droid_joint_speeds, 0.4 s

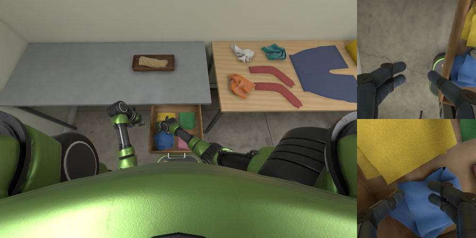R joints -45 7 61 26 -34 139, 374 114 715, -1 -2 -100, -36 -93 2, 36, tips 0 -27 146, 12 26 147, -12 26 147. L joints 16 -13 114 27 -106 82, 364 285 892, 0 24 -97, 2 -97 -24, 34, tips 0 26 146, 12 -25 146, -12 -25 147. Torso joints 732. Base. Head 0 69. Camera 88 1 1712, 36 0 -93, 0 -100 0

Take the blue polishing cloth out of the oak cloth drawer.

[-0.01, 0.08, -0.23, 0.08, 0.12, -0.11, 0.71, 0.000, 0.000, 0.000, 0.000, 0.000, 0.000, 0.000, 0.000, 0.000, 0.00, 0.00, 0.00, 0.00, 0.00, 0.00, 0.73, 0.000, 0.000, 0.000, 0.000, 0.000, 0.000, 0.000, 0.000, 0.000, 0.000, 0.000, 0.000, 0.000, 0.00, 0.00]
